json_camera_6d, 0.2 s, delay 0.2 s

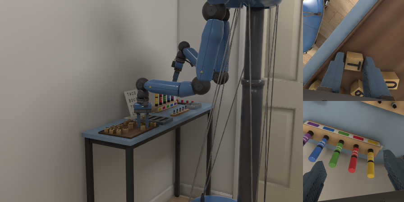R 156 -147 2442, -24 89 38, -11 36 -93, 94. L -47 132 2005, 0 98 18, -100 0 0, 33. Base. Camera 531, 0 -98 -18
{"right": {"position": [0.156, -0.147, 2.442], "rotation": [0.965, 0.263, -0.007, -0.106, 0.363, -0.926], "gripper": 0.094}, "left": {"position": [-0.047, 0.132, 2.005], "rotation": [0.005, 0.184, -0.983, -1.000, 0.004, -0.004], "gripper": 0.033}, "base": [0.000, 0.000, 0.000]}

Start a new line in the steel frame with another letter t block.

{"right": {"position": [0.156, -0.147, 2.442], "rotation": [0.965, 0.263, -0.007, -0.106, 0.363, -0.926], "gripper": 0.094}, "left": {"position": [-0.046, 0.132, 2.005], "rotation": [0.005, 0.185, -0.983, -1.000, 0.003, -0.004], "gripper": 0.000}, "base": [0.000, 0.000, 0.000]}
